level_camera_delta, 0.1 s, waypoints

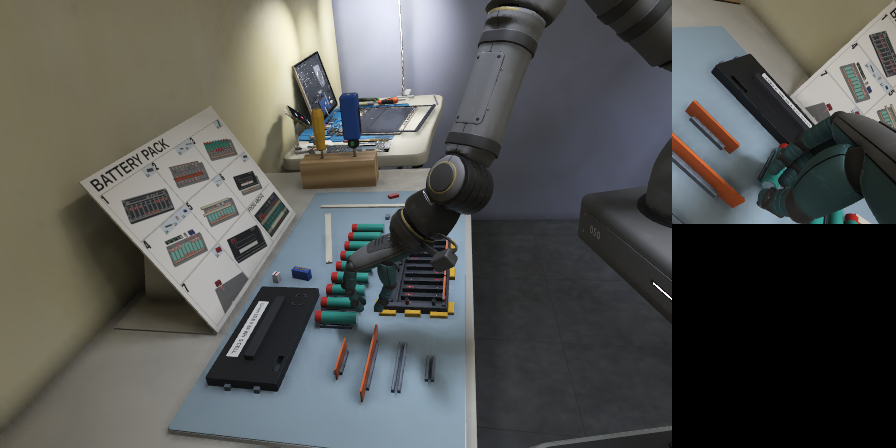R -3 420 576, -11 99 2, -97 -11 22, 13, tips 12 27 105, 18 52 106, 3 52 106. Base. Camera 481, -5 45 89, 99 12 0

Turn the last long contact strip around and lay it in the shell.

R491502435500500499500t500500500i500500500m500499500 B501499500
